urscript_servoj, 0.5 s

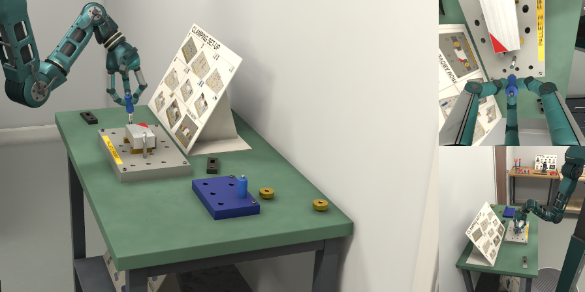R joints -69 5 125 -42 -104 -124, 272 290 129, 9 11 -99, -99 8 -8, 15, tips 0 -16 151, 14 8 151, -13 8 151. Torso joints 812. Base. Camera 1054 -1467 787, -26 89 -38, 95 30 3
servoj([-1.2096, 0.0883, 2.1839, -0.7315, -1.8119, -2.1663])
rq_move(229)
set_thumb([0.000, -0.016, 0.151])
set_index([0.014, 0.008, 0.151])
set_middle([-0.013, 0.008, 0.151])
set_torso([0.812])
set_base([0.000, 0.000, 0.0000])

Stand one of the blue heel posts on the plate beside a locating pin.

servoj([-1.2033, 0.1274, 2.0117, -0.6860, -1.8139, -2.1647])
rq_move(254)
set_thumb([0.000, 0.002, 0.141])
set_index([-0.010, -0.007, 0.134])
set_middle([0.009, -0.005, 0.136])
set_base([0.000, 0.000, -0.0003])
